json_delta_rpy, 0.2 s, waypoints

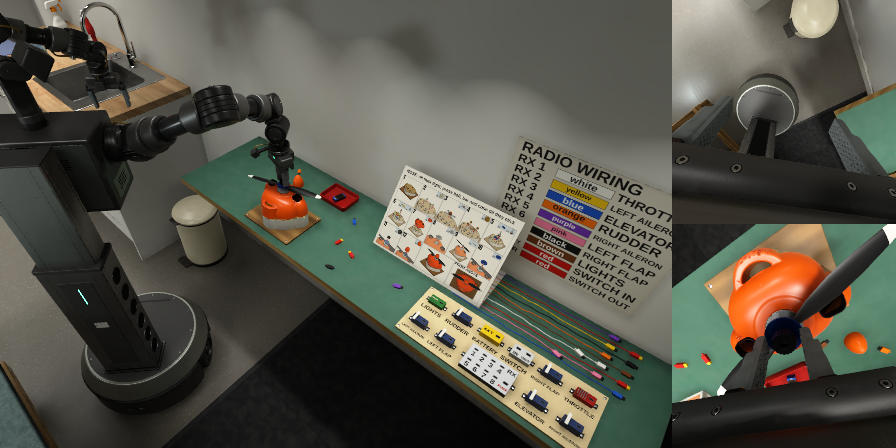R 95 -697 172, 0 0 -100, 90 44 0, 36. L 484 -41 290, 0 0 -100, 0 -100 0, 110. Base. Camera -1130 -772 1113, 72 -7 -69, -9 -100 0

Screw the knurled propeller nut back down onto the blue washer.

{"right": {"position": {"x": 0.0, "y": 0.1, "z": -0.6}, "rotation": {"roll": 0.0, "pitch": 0.0, "yaw": 30.4}}, "left": {"position": {"x": 0.0, "y": -0.2, "z": -0.5}}, "base": {"forward": 0.0, "left": 0.1, "turn_left": 0.0}}
